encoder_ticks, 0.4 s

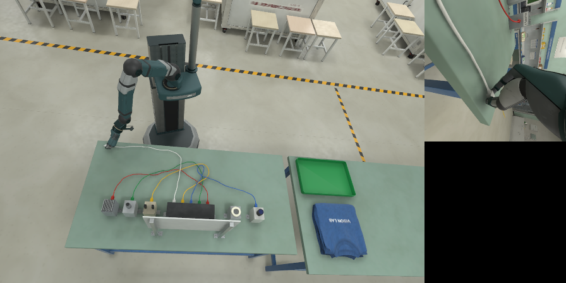R joints 59 48 117 -36 -51, 339 -491 834, -20 -57 -80, 94 -35 1, 4, tips 15 34 125, 15 61 127, 6 44 74. Torso joints 660. Base. Camera 1207 -237 2248, -45 26 -85, 30 95 14
2715,2595,3378,1643,1467,4,15,34,125,15,61,127,6,44,74,660,0,0,2048

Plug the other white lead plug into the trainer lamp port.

2716,2597,3378,1645,1466,0,19,67,108,22,25,108,6,44,71,660,0,0,2048
